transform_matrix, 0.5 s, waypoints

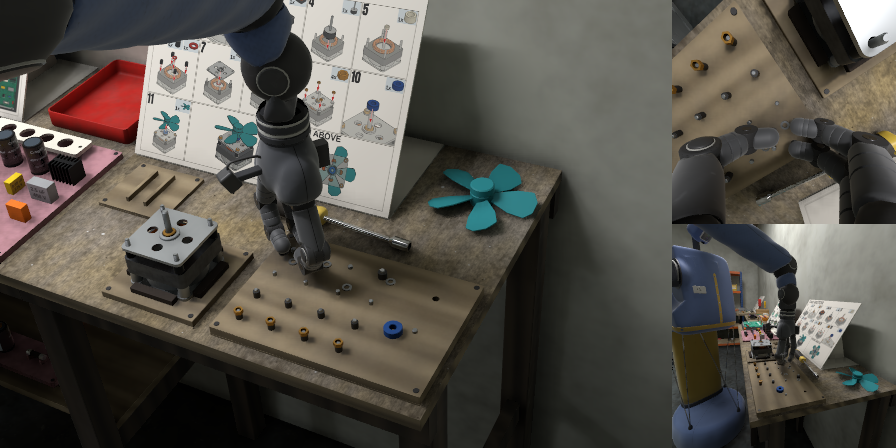R 764 -3 10, -1 -1 -100, -32 95 -1, 11, tips 0 -17 158, 15 16 160, -15 17 160. Camera 787 -917 766, 2 79 -62, 99 -9 -7
matrix: -0.947 -0.321 -0.007 0.764 -0.321 0.947 -0.010 -0.003 0.010 -0.007 -1.000 0.010; gripper: 0.011; thumb: 0.000 -0.017 0.158; index: 0.015 0.016 0.160; middle: -0.015 0.017 0.160

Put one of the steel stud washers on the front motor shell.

matrix: -0.947 -0.321 -0.006 0.764 -0.321 0.947 -0.009 -0.003 0.009 -0.007 -1.000 0.000; thumb: 0.000 -0.018 0.158; middle: -0.015 0.016 0.160
